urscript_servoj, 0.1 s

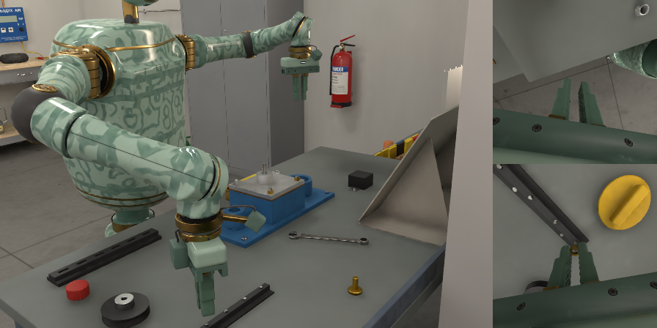R joints 91 66 -100 68 -112 88 -65, 496 -539 53, 0 -1 -100, 65 -76 1, 12. L joints 93 72 -73 114 140 -128 34, 419 361 212, 0 0 -100, -80 -59 0, 13. Torso joints 330. Base. Camera 799 -1126 491, -34 89 -31, 94 35 -4
servoj([1.5885, 1.1538, -1.7518, 1.1849, -1.9620, 1.5383, -1.1272]) # right
rq_move(227) # right
servoj([1.6219, 1.2494, -1.2800, 1.9821, 2.4367, -2.2303, 0.5973]) # left
rq_move(225) # left
set_torso([0.330])
set_base([0.000, 0.000, 0.0000])

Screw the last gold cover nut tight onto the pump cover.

servoj([1.6562, 1.1949, -1.7602, 1.3267, -2.0139, 1.6062, -1.1655]) # right
rq_move(254) # right
set_base([0.000, 0.000, -0.0003])
